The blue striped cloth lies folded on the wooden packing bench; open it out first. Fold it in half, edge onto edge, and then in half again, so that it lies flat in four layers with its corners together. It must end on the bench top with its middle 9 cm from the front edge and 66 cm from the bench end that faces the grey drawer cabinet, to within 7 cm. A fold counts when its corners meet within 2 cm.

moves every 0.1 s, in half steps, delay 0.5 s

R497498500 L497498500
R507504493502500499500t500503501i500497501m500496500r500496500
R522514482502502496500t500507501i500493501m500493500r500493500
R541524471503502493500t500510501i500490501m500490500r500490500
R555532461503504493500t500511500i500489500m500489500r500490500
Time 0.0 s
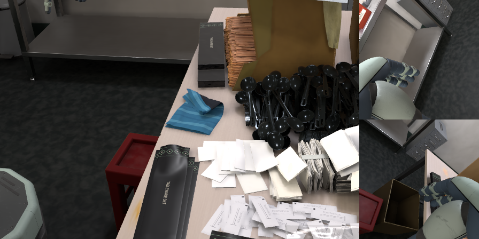C534 R419616565499600500564501577081t513490603i518589604m503590605r489590602e357545575 L381635679500600501436501423080t513510603i518411604m503411605r489410602e300560653

R563538455504504492500t500511500i500490500m500489500r500489500
R567540452506504491500t500511500i500490500m500489500r500489500
R568540451506504491500t500511500i500489500m500489500r500489500
R567540452506504491500t500512500i500489500m500488500r500489500
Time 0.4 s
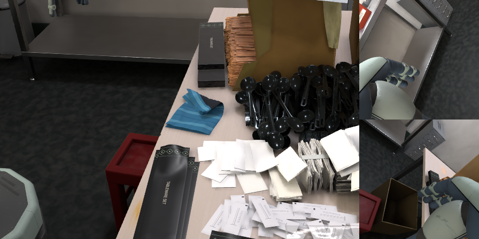C534 R424619561501600501565498576074t513496605i518582606m503583605r490583602e363545572 L380635679500600501436501423080t513510603i518411604m503411605r489410602e300560653

R567540452505504489500t500511500i500489500m500488500r500489500
R568540451505504489500t500510500i500489500m500488500r500488500
R568540451506504491500t500510500i500489500m500489500r500488500
R568540451506504491500t500509500i500494500m500495500r500495500
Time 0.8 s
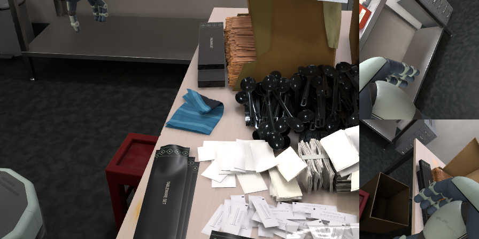C534 R439628551507600505566492574048t513509605i518569606m503570605r490570602e377549559 L381635679500600501436501423080t513510603i518411604m503411605r489410602e300560653

R568540451506504491500t500504500i500495500m500496500r500496500
R567540452505506489500t500503500e543566447
R568540454503506490500t500505498i500495498m500497499e547576456
R568542454503504493500t500502500i500499500m500499500e542584448
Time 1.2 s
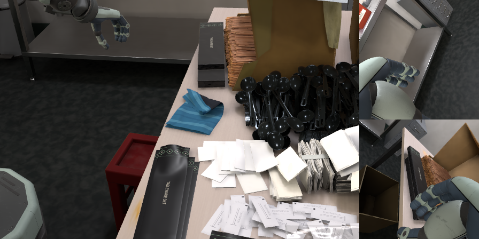C534 R454638541513599508568485572021t513521605i518556606m503555606r490556602e389558545 L381635679500600501436501423080t513510603i518411604m503411605r489410602e300560653

R567544452503502493500i500501500e531590441
R567546452503502493500e530608439
R560542460i500501500
R550538470500500497500
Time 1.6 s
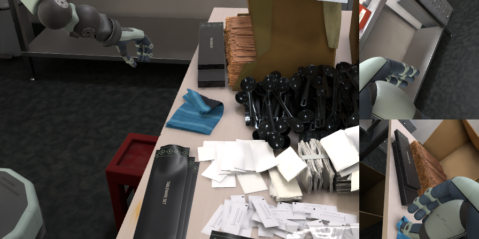C534 R470647531520597511569478569011t513527604i518550605m503551605r490552602e398572533 L380635679500600501436501423080t513510603i518411604m503411605r489410602e300560653

R543530474
R535524473
R529518475500502497500
R513508488
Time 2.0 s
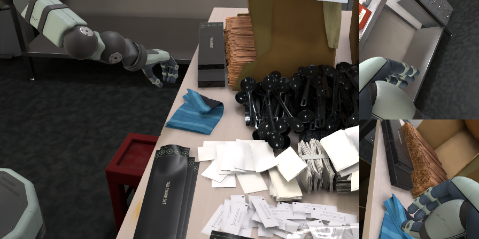C534 R484658521522597513569475568010t513528605i518551605m503551606r490552602e404593521 L381635679500600501436501423080t513510603i518411604m503411605r489410602e300560653

R502500499
hold
hold
hold
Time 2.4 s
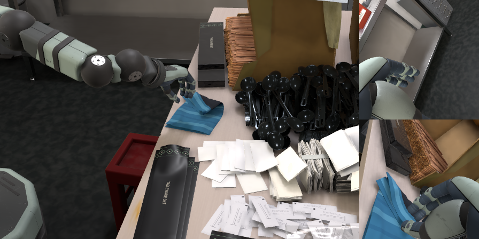C534 R492664515523596513569475567010t513528605i518551605m503551606r490552602e403613513 L381635679500600501436501423080t513510603i518411604m503411605r489410602e300560653

hold
R497500507493500497500
R498506511488500494500
R500512514483500490500
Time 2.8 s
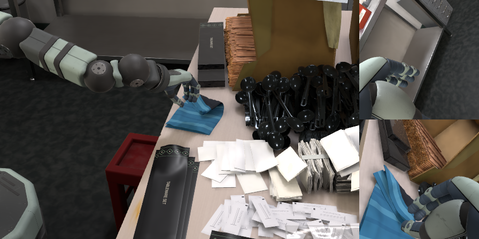C534 R493665515523596513569474567010t513528605i518551605m503551606r490552602e403614513 L381635679500600501436501423080t513510603i518411604m503411605r489410602e300560653

R500516514480500490500
R500516514480500490500
R502516513480500490500
R500522510485500493500
R499524506492500496500
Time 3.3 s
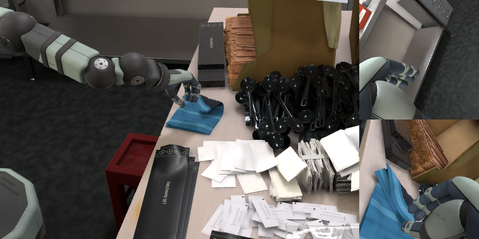C534 R494667516527596506568477569010t513528605i518551605m503551606r490552602e404609516 L380635679500600501436501423080t513510603i518411604m503411605r489410602e300560653

R497516502
hold
hold
hold
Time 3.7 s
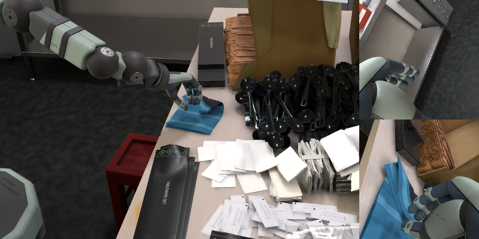C534 R495671519534594493567482572010t513528605i518551605m503551606r490552602e407602523 L380635679500600501436501423080t513510603i518411604m503411605r489410602e300560653

hold
hold
R494494499
R493494500
hold
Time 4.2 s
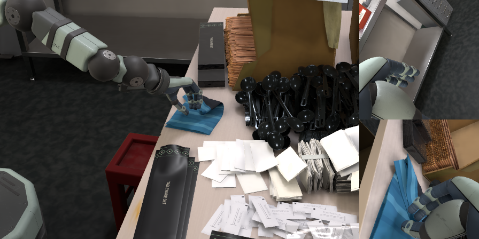C534 R495673519534594492566482573010t513528605i518551605m503551606r490552602e407603523 L380635679500600501436501423080t513510603i518411604m503411605r489410602e300560653

hold
hold
hold
R496502501
R496506501
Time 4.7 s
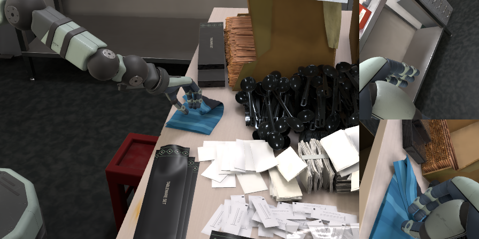C534 R495673519534594492566482573010t513528605i518551605m503551606r490552602e408602524 L381635679500600501436501423080t513510603i518411604m503411605r489410602e300560653

R497508500
R497508500
R496508501
R496506501
R496496501
hold
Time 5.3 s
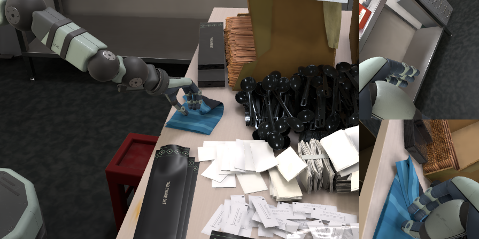C534 R495674519534594492566482573010t513528605i518551605m503551606r490552602e408603523 L381635679500600501436501423080t513510603i518411604m503411605r489410602e300560653

Rt501499500
hold
hold
hold
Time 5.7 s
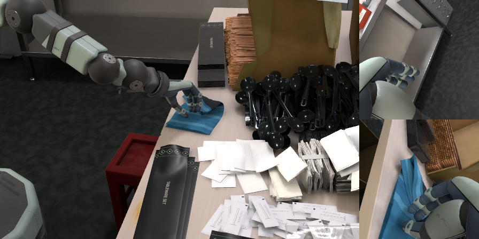C534 R495675519534593492566482573010t512528605i518551605m503551606r490552602e408604523 L380635679500600501436501423080t513510603i518411604m503411605r489410602e300560653

Rt500498500i500501500m500501500r500501500
R498500504497500502500t500495500i500505500m500505500r500504500
R501502504493500505500t500490500i500508500m500508500r500508500
R502502506493500505500t501486500i500510500m500510500r500510500
R501502504496500505500t501482499i500511500m500511500r500511500
R501502504496500505500t502479499i500511500m500511500r500511500
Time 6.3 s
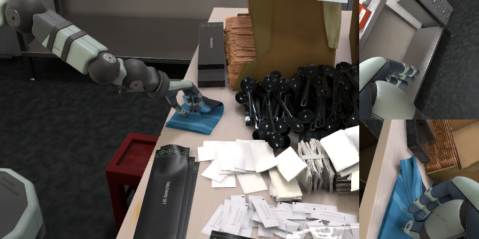C534 R495675519534594492566482573011t513528604i518551605m503551606r490552602e408604523 L381635679500600501436501423080t513510603i518411604m503411605r489410602e300560653

R501502502t502477498i500512500m500512500r500512500
R500502503497502502500t503476498i500512500m500512500r500512500
R500502503t503477497i500512500m500512500r500512500
R500502503500500503500t504480497i500511500m500511500r500511499
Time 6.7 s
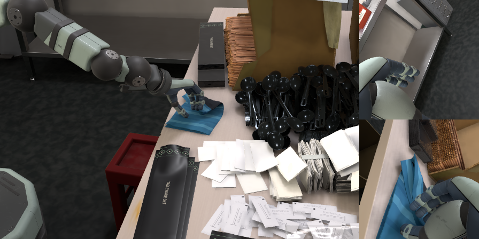C534 R496675520532594488567487573027t511520604i518560605m503560606r489560602e408604525 L380635679500600501436501423080t513510603i518411604m503411605r489410602e300560653

R500502503500500503500t504485496i500511499m500511499r500510499
R500500503498500501500t503488495i500508499m500510500r500510500
R499500506t503493496i500506499m500507500r500507500
R500498507500500500500t501499499
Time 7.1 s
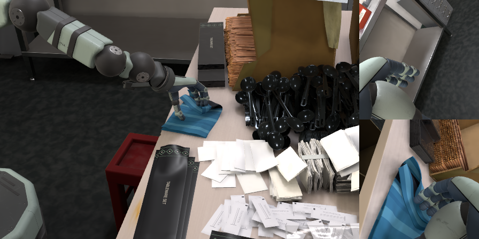C534 R497675521530594486567490573066t511496602i518574606m503574606r489575603e409604526 L380635679500600501436501423080t513510603i518411604m503411605r489410602e300560653

R500496507t500504502
R501498504498500501500t499509504
R501500504t498511505
R501500504t498512505
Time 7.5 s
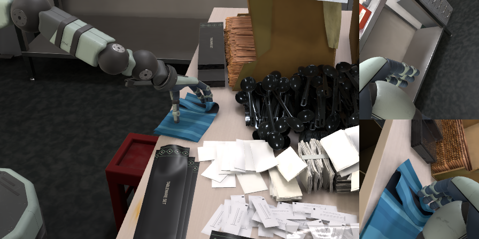C534 R498676522528595485567492574081t515477598i518587605m503588605r489588602e409605527 L381635679500600501436501423080t513510603i518411604m503411605r489410602e300560653

R499502506500500500500t499511505
R499502506t500510504
R501502504500500500500t502510503
R502502506t503509503
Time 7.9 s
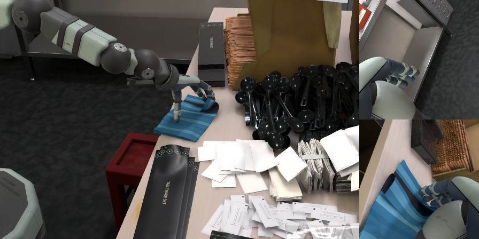C534 R499676523527595484567493574081t514480599i518589604m503589606r489590602e410606527 L380635679500600501436501423080t513510603i518411604m503411605r489410602e300560653

R501502504t504508503
R500500507t505507502
R501500504
R502502506500500500500t506506502
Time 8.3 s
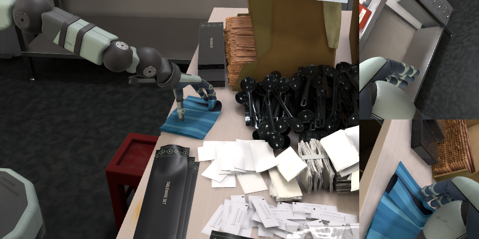C534 R500676524527595483567494574081t510487602i518589604m503590606r489590602e410607528 L380635679500600501436501423080t513510603i518411604m503411605r489410602e300560653

R501502504
R499500506t505505502
R499500506
Rt505504501
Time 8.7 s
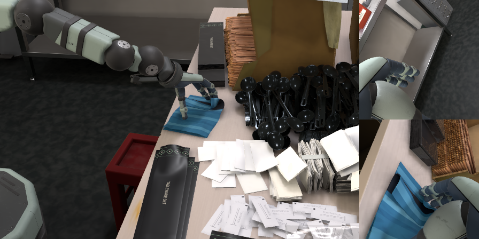C534 R501676525526595483567495574081t510490603i518589604m503590606r489590602e411608529 L380635679500600501436501423080t513510603i518411604m503411605r489410602e300560653

Rt504503501
R497502502
Rt504502501
Rt504502501
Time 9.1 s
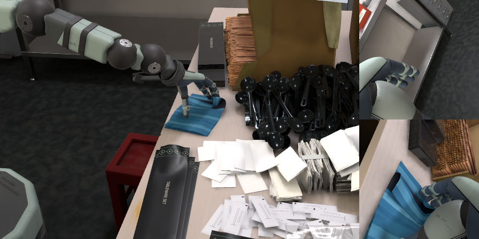C534 R502676525526595482568496574081t512491603i518589604m503590606r489590602e411609529 L380635679500600501436501423080t513510603i518411604m503411605r489410602e300560653

hold
R494500499t502507501i500499500m500499499r500498500
R494494499t500509501i500495501m500495500r500495500
R496486501t500511501i500492501m500492500r500492500
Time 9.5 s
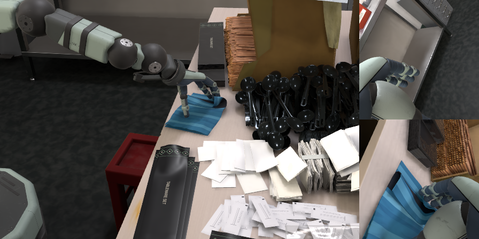C534 R502676526526595482567496574081t513490603i518589604m503590606r489590602e411609529 L380635679500600501436501423080t513510603i518411604m503411605r489410602e300560653

R497480502t499511500i500492500m500490500r500490500
R494474502t499511500i500494499m500489500r500489500
R494470502t499511500m500489500r500489500
R494470499t500511500i500496499m500489500r500489500
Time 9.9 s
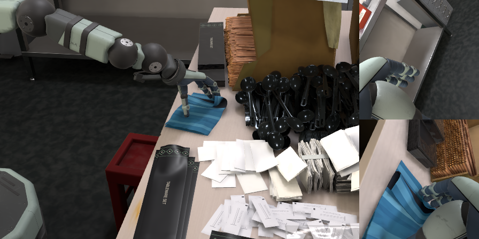C534 R502675526526595482568496574081t513492604i518587605m503589605r489589602e411609529 L380635679500600501436501423080t513510603i518411604m503411605r489410602e300560653

R494472495502498496500t500512500i500493500m500489500r500489500
R494474492504496495500t500512500i500490500m500488500r500489500
R493482487505496494500t500510500i500489500m500488500r500489500
R493490483507496493500t500510500i500490500m500488500r500489500
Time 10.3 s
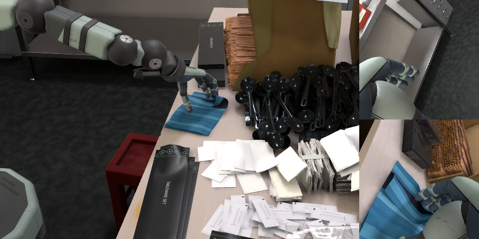C534 R502672526526595482567495574058t513506605i517576606m503577605r489577602e411605530 L381635679500600501436501423080t513510603i518411604m503411605r489410602e300560653

R492496481507496493500t500503500i500490500
R493496483507496493500t500503500i500489500m500495500r500495500
R491496484504496492500t500502500i500493500m500496500r500496500
R491498484504496492500t500505499i500496499m500498500
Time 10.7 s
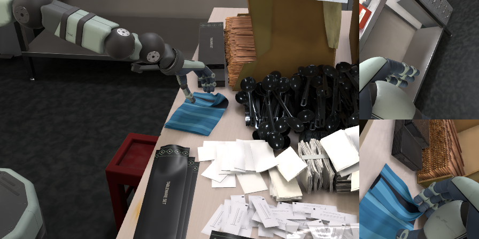C534 R502667525529595485566492575033t512519605i517567606m503563605r489563602e410604527 L381635679500600501436501423080t513510603i518411604m503411605r489410602e300560653

R491498484504494492500t502521493i500489496m500493498
R492500481504494492500t500501500i500498500m500499500
R492504481501496492500
R493506483498498494500m500503501
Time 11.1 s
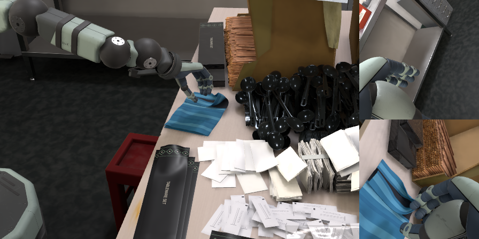C534 R502666521534594490563485576016t512525605i517555606m503553605r489554602e408608523 L381635679500600501436501423080t513510603i518411604m503411605r489410602e300560653

R493506487497498495500
R493504490497498495500
R491504491498498494500
R491504491498498494500
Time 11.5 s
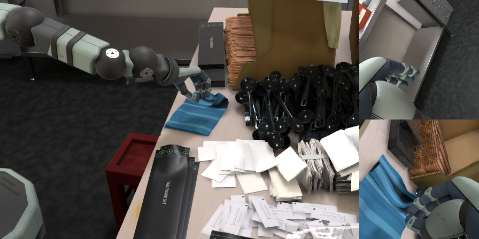C534 R501667518540592494559479578001t513535603i518548605m503549605r489551602e406613519 L381635679500600501436501423080t513510603i518411604m503411605r489410602e300560653

R493502493498498497500
R495500496
R495500496499500498500
R494498499
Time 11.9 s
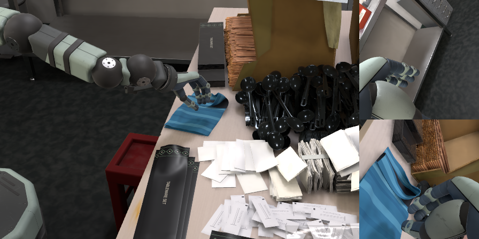C534 R501668515543590493557479579010t512528605i517551606m503551606r489551602e405614517 L381635679500600501436501423080t513510603i518411604m503411605r489410602e300560653

hold
hold
hold
hold
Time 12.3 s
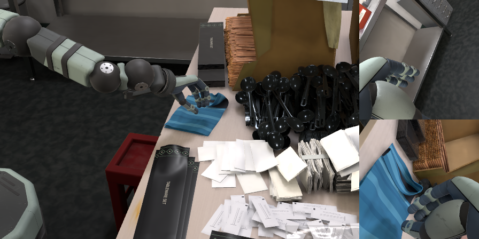C534 R501669513545589492556479580010t512528605i517551606m503551606r489551602e405615516 L381635679500600501436501423080t513510603i518411604m503411605r489410602e300560653

R492496503
hold
hold
hold
R498500504496506498500t500497500i500503500m500502500r500502500
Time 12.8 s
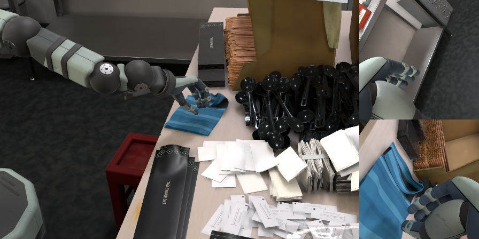C534 R501669513545589492556479580010t512528605i517551606m503551606r489551602e405615516 L381635679500600501436501423080t513510603i518411604m503411605r489410602e300560653

R501502512493514497500t500494500i500506500m500505500r500506500
R502498516493524497500t500493500i500507500m500506500r500507500
R503492515489530495500m500505500
R503492510487534495500
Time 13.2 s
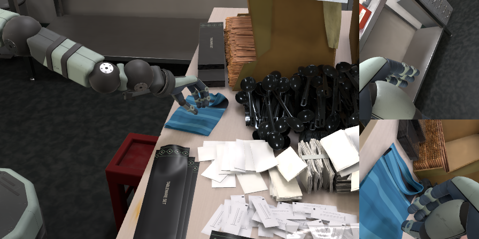C534 R500669513546589492556479580010t512528605i517551606m503551606r489551602e405615517 L381635679500600501436501423080t513510603i518411604m503411605r489410602e300560653

R504498512487534495500
R506502513487534495500
R508502514487532495500
R506500515487532495500
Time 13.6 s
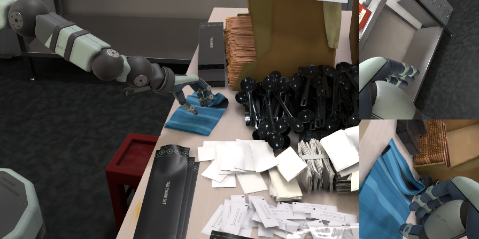C534 R502670516545587480567481572023t512522605i517557606m503557606r489558602e410602528 L381635679500600501436501423080t513510603i518411604m503411605r489410602e300560653

R506502515488528497500
R504510512490522497500
R502518506494514499500
R498514501
